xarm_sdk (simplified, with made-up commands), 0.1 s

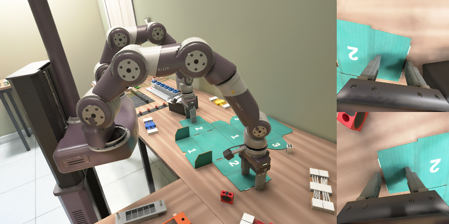R 496 -274 894, 1 7 -100, -13 99 7, 61. L 431 233 894, 2 -7 -100, -13 99 -7, 61. Base. Camera 172 -792 1461, 12 89 -44, 97 -20 -13
right.set_servo_cartesian([495.5, -274.0, 894.0, 176.0, 1.0, -172.5])
right.set_gripper_position(555)
left.set_servo_cartesian([430.6, 233.2, 893.9, -175.9, 0.7, -172.6])
left.set_gripper_position(554)
base.move(0.0, 0.0, 0.0)

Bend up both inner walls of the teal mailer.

right.set_servo_cartesian([493.1, -263.6, 889.9, 175.5, 0.6, -172.6])
right.set_gripper_position(544)
left.set_servo_cartesian([430.3, 224.6, 888.8, -175.3, 0.4, -172.6])
left.set_gripper_position(542)
base.move(-0.2, 0.1, 0.0)
